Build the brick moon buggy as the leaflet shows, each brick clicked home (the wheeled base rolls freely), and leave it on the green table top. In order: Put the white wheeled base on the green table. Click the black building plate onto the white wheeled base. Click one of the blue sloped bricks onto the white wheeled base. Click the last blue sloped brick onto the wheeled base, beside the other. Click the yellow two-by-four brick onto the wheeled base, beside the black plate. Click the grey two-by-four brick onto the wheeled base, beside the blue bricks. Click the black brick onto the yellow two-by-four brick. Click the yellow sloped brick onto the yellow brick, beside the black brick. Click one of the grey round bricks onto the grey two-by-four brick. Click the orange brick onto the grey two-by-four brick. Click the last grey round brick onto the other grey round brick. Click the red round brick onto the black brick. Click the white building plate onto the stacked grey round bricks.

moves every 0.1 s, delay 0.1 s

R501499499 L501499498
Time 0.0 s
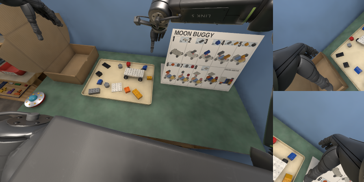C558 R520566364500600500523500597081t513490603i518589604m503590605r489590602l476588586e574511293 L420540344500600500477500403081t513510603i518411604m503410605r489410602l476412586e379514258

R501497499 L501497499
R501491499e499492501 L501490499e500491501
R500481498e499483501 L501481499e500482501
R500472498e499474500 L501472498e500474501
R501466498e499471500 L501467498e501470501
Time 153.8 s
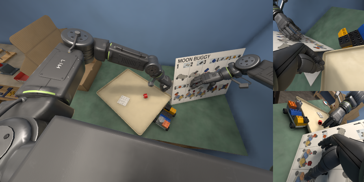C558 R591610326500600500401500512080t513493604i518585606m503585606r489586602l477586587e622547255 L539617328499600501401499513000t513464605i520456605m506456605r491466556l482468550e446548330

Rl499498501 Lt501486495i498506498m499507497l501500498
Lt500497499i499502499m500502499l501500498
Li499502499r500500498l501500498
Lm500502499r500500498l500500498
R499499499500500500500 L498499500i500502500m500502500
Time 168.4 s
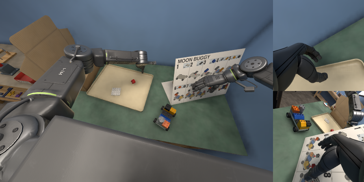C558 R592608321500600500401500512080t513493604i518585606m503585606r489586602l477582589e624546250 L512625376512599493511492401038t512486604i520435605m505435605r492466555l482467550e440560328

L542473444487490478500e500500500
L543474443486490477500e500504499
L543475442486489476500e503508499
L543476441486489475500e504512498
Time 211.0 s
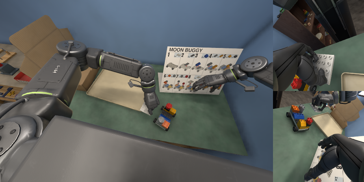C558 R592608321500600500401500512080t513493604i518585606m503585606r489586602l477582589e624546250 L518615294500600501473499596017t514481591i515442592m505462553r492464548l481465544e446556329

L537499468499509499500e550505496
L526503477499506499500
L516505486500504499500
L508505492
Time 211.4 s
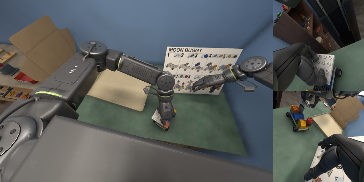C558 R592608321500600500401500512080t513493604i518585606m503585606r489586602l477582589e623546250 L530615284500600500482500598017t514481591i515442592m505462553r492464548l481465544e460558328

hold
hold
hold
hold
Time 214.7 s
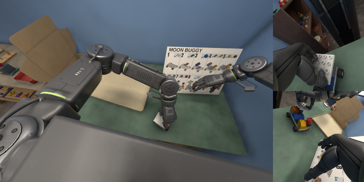C558 R592608321500600500401500512080t513493604i518585606m503585606r489586602l477582589e624546250 L531619283498600502482498598020t514483590i514439591m505463555r492464549l481466544e462559328

L499498500m500500505r500502505
L499496499i499499500m500501504r500501504l501501502
L499491499m500501503r500501503l501501502
L498486499m500501502r500500502l501501502e501491501
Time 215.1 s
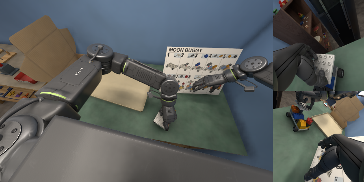C558 R592608321500600500401500512080t513493604i518585606m503585606r489586602l477582589e624546250 L531618283498600502482498598020t514483590i514438591m505463560r492466554l482467548e462559328

L497478501m500500502e499486502
L494470503r500500501l500500501e495482503
L488461507e485477505
L481453512
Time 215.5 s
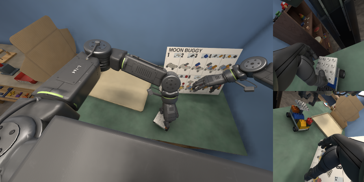C558 R592608321500600500401500512080t513493604i518585606m503585606r489586602l477582589e623546250 L530610284498600502482497598020t514483590i514437591m505463562r492466555l482468549e460554329

Re500502502 L475450516e472466505
L472450519e469463503
L472456518e469464501
L475464516e473470499
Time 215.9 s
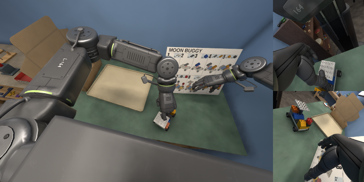C558 R592608321500600500401500512080t513493604i518585606m503585606r489586602l477582589e624546250 L522594290498600502482497598020t514483590i514437591m505463562r492466555l482468550e451543330

L481474512e480475498
L486482509e486481498
Le493487498
L495495502
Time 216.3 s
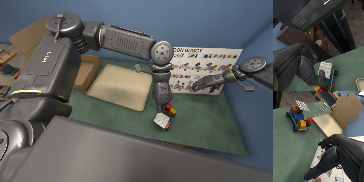C558 R592608321500600500401500512080t513493604i518585606m503585606r489586602l477582589e624546250 L518588293498600502482498598020t514483590i514437591m505463562r492466555l482468550e445536329

hold
hold
hold
hold
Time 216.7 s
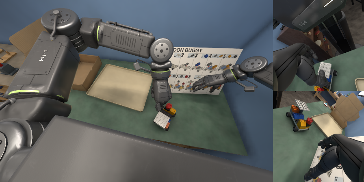C558 R592608321500600500401500512080t513493604i518585606m503585606r489586602l477582589e624546250 L517587294498600502482498598020t514483590i514437591m505463562r492466555l482468550e445535329

hold
hold
L498500499
hold
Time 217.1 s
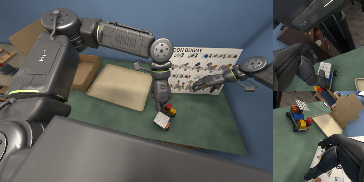C558 R592608321500600500401500512080t513493604i518585606m503585606r489586602l477582589e624546250 L517587294498600502482498598020t514483590i514437591m505463562r492466555l482468550e445535329

hold
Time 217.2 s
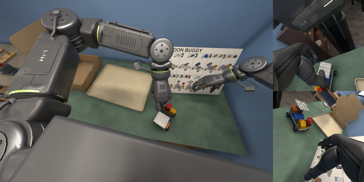C558 R592608321500600500401500512080t513493604i518585606m503585606r489586602l477582589e624546250 L517587294498600502482498598020t514483590i514437591m505463562r492466555l482468550e445535329

hold
hold
hold
hold
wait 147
done
